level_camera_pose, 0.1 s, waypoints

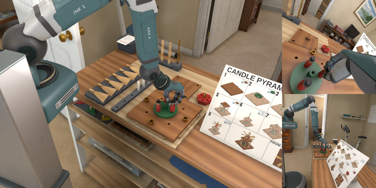R 133 741 859, 3 100 3, 93 -4 37, 9, tips 14 33 124, 24 56 125, 6 57 125. Base. Camera 843, 0 63 78, 100 1 0
R533685465503600503593496537009t500500500i500500500m500500500 B500500500

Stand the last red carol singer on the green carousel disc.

R533686465503600503593496537000t500504499i499497499m501497498
